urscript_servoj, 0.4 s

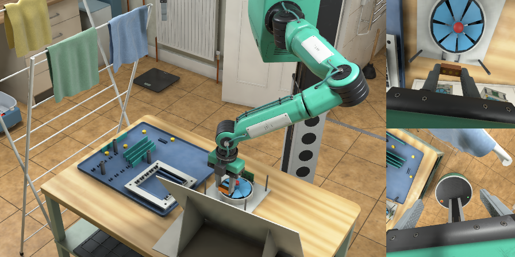R joints 108 25 -86 105 -71 97 -99, 500 -39 1297, 0 0 -100, 0 -100 0, 110. L joints 79 103 -110 111 80 -60 -119, 320 607 951, 0 0 -100, -77 64 0, 39. Torso joints 780. Base. Camera 503 1781 2018, -5 -82 -58, -100 6 1
servoj([1.8895, 0.4354, -1.5076, 1.8263, -1.2400, 1.6850, -1.7221]) # right
rq_move(0) # right
servoj([1.3783, 1.7960, -1.9235, 1.9428, 1.3953, -1.0525, -2.0722]) # left
rq_move(165) # left
set_torso([0.780])
set_base([0.000, 0.000, 0.0000])

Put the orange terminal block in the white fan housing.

servoj([1.8897, 0.4364, -1.5072, 1.8282, -1.2397, 1.6849, -1.7211]) # right
servoj([1.3133, 1.7169, -1.9990, 1.8772, 1.3657, -0.9098, -2.0341]) # left
rq_move(185) # left
set_base([0.000, 0.000, 0.0003])
